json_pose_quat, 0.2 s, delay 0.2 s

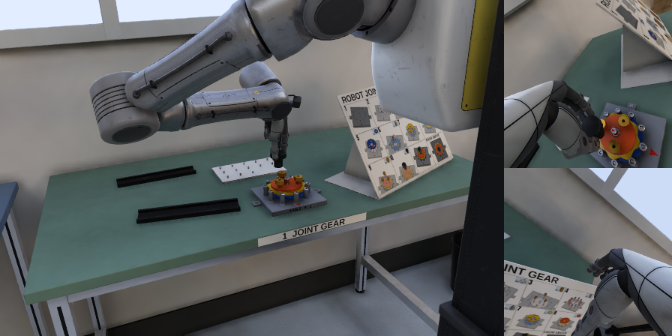R 559 -359 353, 0 0 -100, 100 0 0, 104, tips 9 -10 133, 25 112 135, 7 113 135, -11 113 131. L 509 140 138, 0 1 -100, -81 58 0, 36, tips 14 -24 134, 26 -76 136, 7 -76 135, -12 -47 60. Base. Camera -458 552 514, 88 -30 -37, -35 -94 -5
{"right": {"position": [0.559, -0.359, 0.353], "rotation": [0.001, -0.707, -0.707, 0.001], "gripper": 0.104, "thumb": [0.009, -0.010, 0.133], "index": [0.025, 0.112, 0.135], "middle": [0.007, 0.113, 0.135], "ring": [-0.011, 0.113, 0.131]}, "left": {"position": [0.509, 0.140, 0.138], "rotation": [0.003, -0.457, 0.890, 0.002], "gripper": 0.036, "thumb": [0.014, -0.024, 0.134], "index": [0.026, -0.076, 0.136], "middle": [0.007, -0.076, 0.135], "ring": [-0.012, -0.047, 0.060]}, "base": [0.000, 0.000, 0.000]}

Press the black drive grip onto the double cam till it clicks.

{"right": {"position": [0.560, -0.359, 0.353], "rotation": [0.001, -0.707, -0.707, 0.000]}, "left": {"position": [0.499, 0.121, 0.140], "rotation": [0.000, -0.442, 0.897, 0.000], "gripper": 0.021, "thumb": [0.015, -0.052, 0.126], "index": [0.024, -0.061, 0.132], "middle": [0.006, -0.063, 0.131]}}
